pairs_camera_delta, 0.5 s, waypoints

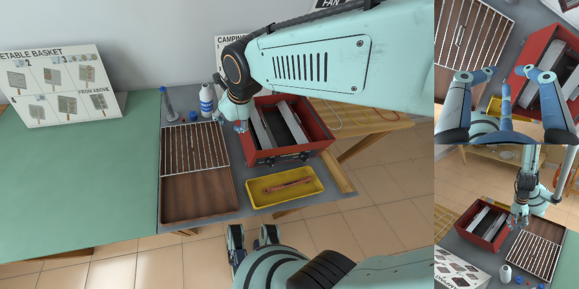R 48 -77 512, -3 27 96, 99 -9 6, 36, tips 0 -26 147, 22 13 147, -23 13 147. Base. Head 0 57. Camera 576, 0 -54 -84

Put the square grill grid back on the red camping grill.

position x=-141 y=+49 z=+48 rotation rx=+0.5 ry=+0.2 rz=+0.4 grip=-1 thumb thumb_x=+0 thumb_y=-1 thumb_z=+0 index index_x=+0 index_y=+0 index_z=+0 middle middle_x=+0 middle_y=+1 middle_z=+0 | base forward=+0 left=+0 turn_left=+0.0
